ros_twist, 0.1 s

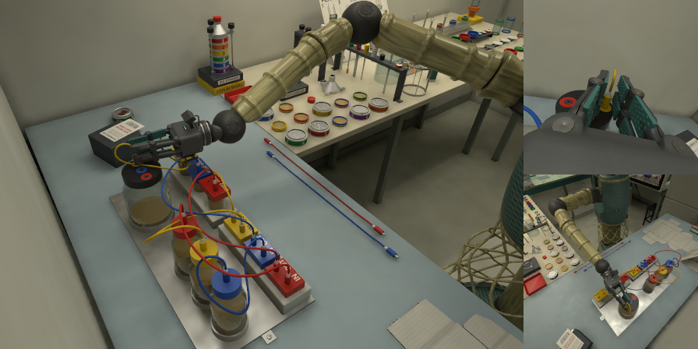R 1122 -166 199, 94 33 -1, 33 -94 0, 18. Camera 929 621 737, -10 -77 -63, -99 12 1

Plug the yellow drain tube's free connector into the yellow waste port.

twist: {linear: {x: -0.018, y: -0.009, z: 0.007}, angular: {x: 0.02, y: 0.03, z: 0.04}}
gripper: {position: 0.026}
